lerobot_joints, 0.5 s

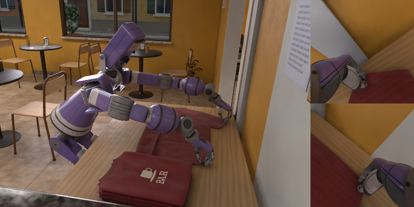R joints -41 131 57 85 75 -36 42, 664 -274 16, 3 0 -100, 99 10 3, 7, tips 14 35 124, 21 56 126, 4 57 125, -13 56 122. L joints 118 18 -82 28 73 -48 14, 791 218 17, 3 0 -100, -100 1 -3, 5, tips 15 -35 125, 21 -55 126, 4 -55 126, -12 -53 121. Torso joints 283. Base. Camera 608 -1317 698, -16 92 -36, 98 18 3
{"right_j1.pos": -40.7, "right_j2.pos": 130.8, "right_j3.pos": 56.6, "right_j4.pos": 84.8, "right_j5.pos": 75.0, "right_j6.pos": -35.7, "right_j7.pos": 42.3, "right_grip.pos": 7, "right_thumb_x.pos": 14.5, "right_thumb_y.pos": 34.5, "right_thumb_z.pos": 123.8, "right_index_x.pos": 21.1, "right_index_y.pos": 55.7, "right_index_z.pos": 125.6, "right_middle_x.pos": 4.1, "right_middle_y.pos": 57.4, "right_middle_z.pos": 125.3, "right_ring_x.pos": -12.5, "right_ring_y.pos": 55.5, "right_ring_z.pos": 121.7, "left_j1.pos": 117.5, "left_j2.pos": 17.5, "left_j3.pos": -82.1, "left_j4.pos": 28.5, "left_j5.pos": 73.0, "left_j6.pos": -48.2, "left_j7.pos": 13.8, "left_grip.pos": 5, "left_thumb_x.pos": 14.8, "left_thumb_y.pos": -35.3, "left_thumb_z.pos": 124.6, "left_index_x.pos": 21.0, "left_index_y.pos": -55.3, "left_index_z.pos": 125.9, "left_middle_x.pos": 4.1, "left_middle_y.pos": -55.2, "left_middle_z.pos": 125.7, "left_ring_x.pos": -12.3, "left_ring_y.pos": -52.8, "left_ring_z.pos": 121.4, "t1.pos": 282.8, "forward.pos": 0.0, "left.pos": 0.0, "turn_left.pos": 0.0}

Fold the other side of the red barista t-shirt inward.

{"right_j1.pos": -40.6, "right_j2.pos": 130.7, "right_j3.pos": 56.4, "right_j4.pos": 85.2, "right_j5.pos": 75.3, "right_j6.pos": -36.0, "right_j7.pos": 42.1, "right_grip.pos": 0, "right_thumb_x.pos": 14.7, "right_thumb_y.pos": 42.2, "right_thumb_z.pos": 124.6, "right_index_x.pos": 21.2, "right_index_y.pos": 46.6, "right_index_z.pos": 124.2, "right_middle_x.pos": 3.9, "right_middle_y.pos": 48.1, "right_middle_z.pos": 125.0, "right_ring_x.pos": -12.6, "right_ring_y.pos": 47.4, "right_ring_z.pos": 121.8, "left_j1.pos": 117.3, "left_j2.pos": 18.2, "left_j3.pos": -82.3, "left_j4.pos": 29.9, "left_j5.pos": 72.7, "left_j6.pos": -48.7, "left_j7.pos": 14.7, "left_grip.pos": 0, "left_thumb_x.pos": 15.0, "left_thumb_y.pos": -42.6, "left_thumb_z.pos": 124.7, "left_index_x.pos": 21.4, "left_index_y.pos": -48.8, "left_index_z.pos": 125.1, "left_middle_x.pos": 4.0, "left_middle_y.pos": -48.2, "left_middle_z.pos": 125.7, "left_ring_x.pos": -12.3, "left_ring_y.pos": -47.8, "left_ring_z.pos": 121.4, "t1.pos": 282.7, "forward.pos": 0.0, "left.pos": 0.0, "turn_left.pos": 0.0}
